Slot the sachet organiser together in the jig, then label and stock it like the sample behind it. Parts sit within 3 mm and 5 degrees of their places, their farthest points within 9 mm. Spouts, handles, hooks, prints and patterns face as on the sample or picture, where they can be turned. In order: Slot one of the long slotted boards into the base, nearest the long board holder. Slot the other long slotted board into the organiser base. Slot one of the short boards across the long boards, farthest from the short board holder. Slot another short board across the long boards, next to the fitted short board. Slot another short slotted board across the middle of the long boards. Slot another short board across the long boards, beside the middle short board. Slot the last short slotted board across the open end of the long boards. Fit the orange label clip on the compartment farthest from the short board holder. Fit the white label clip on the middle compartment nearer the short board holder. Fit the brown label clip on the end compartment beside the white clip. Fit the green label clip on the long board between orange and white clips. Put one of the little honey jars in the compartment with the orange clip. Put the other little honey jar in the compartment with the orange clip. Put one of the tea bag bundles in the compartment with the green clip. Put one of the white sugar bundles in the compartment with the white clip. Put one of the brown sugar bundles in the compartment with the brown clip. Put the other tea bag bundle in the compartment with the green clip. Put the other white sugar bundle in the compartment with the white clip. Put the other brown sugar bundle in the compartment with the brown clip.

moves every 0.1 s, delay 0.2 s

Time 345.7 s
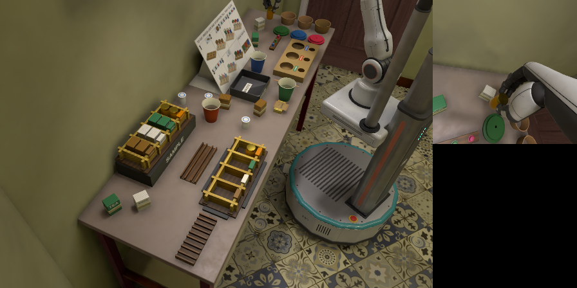C549 R577763733500600502447498585028t521543676i534592678m508592678r486560580l469560572e656676623

R504499444498489500500
R505499443498490499500
R505499444498490499500
R504500444498489500500
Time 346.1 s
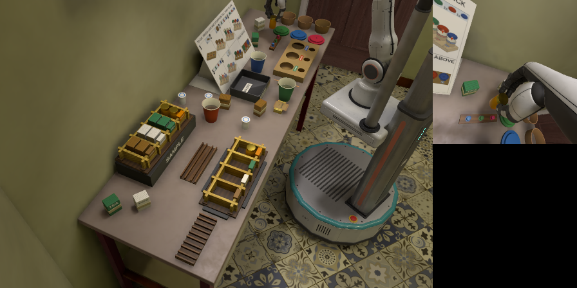C549 R579763708499600502434498575028t521543676i534592678m508592678r486560580l469560572e664668607

R503500444498489500500
R502500444498489500500
R500499445498489500500
R498499444498489500500
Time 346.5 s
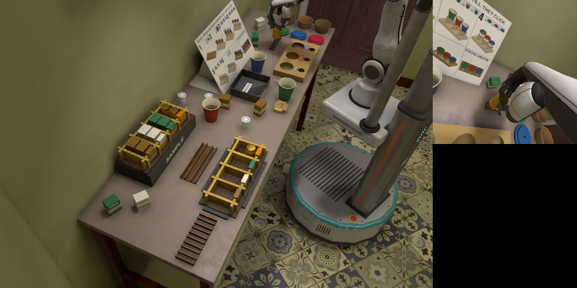C549 R580763681499600501422498563028t521543676i534592678m508592678r486560580l469560572e676664590

R495500444499489499500
R493500444499488499500
R490499445498488500500
R488499446498488500500
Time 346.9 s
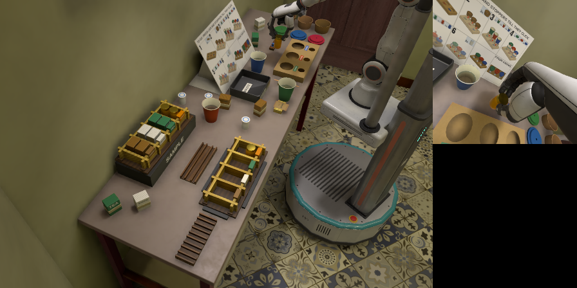C549 R579763657500600502413499549028t521543676i534592678m508592678r486560580l469560572e686664581

R486500446498488500500
R484500446498488500500
R482499447498488500500
R482499447498488501500
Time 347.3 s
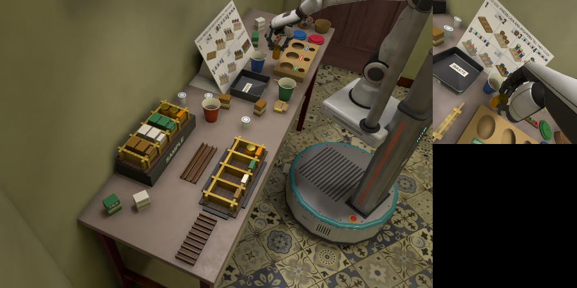C549 R575763637500600502406499535028t521543676i534592678m508592678r486560580l469560572e691664579

R482499447498488501500
R482499448498488500500
R481500447498488500500
R481500447498488501500
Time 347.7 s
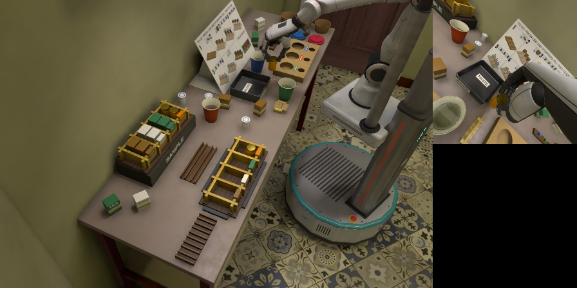C549 R567763614500600501402500518028t521543676i534592678m508592678r486560580l469560572e693665581

R481499446499488501500
R481499446499488501500
R482499448498488501500
R482499447498488501500
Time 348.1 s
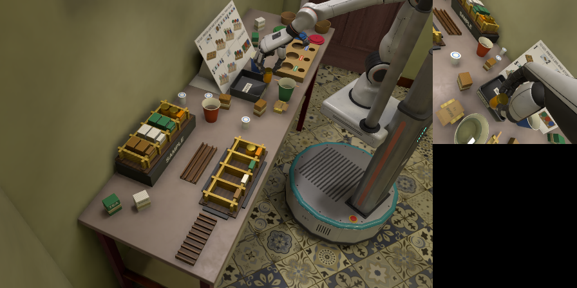C549 R558763588500600502400500498028t521543676i534592678m508592678r486560580l469560572e687664584

R482499447498488500500
R482500447498488500500
R482499447498489501500
R482499447498489501500
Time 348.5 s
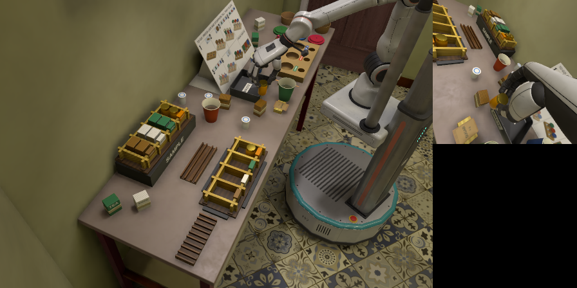C549 R550763565501600501402501480028t521543676i534592678m508592678r486560580l469560572e677664584

R481499447498488501500
R481500447498488501500
R482499447498488501500
R482499447498488501500
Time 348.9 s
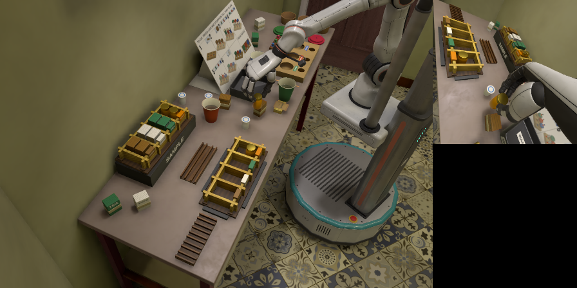C549 R543763545500600501406501466028t521543676i534592678m508592678r486560580l469560572e668665582

R482499447498488501500
R482500447498488500500
R482500448499489500500
R483500450499489501500
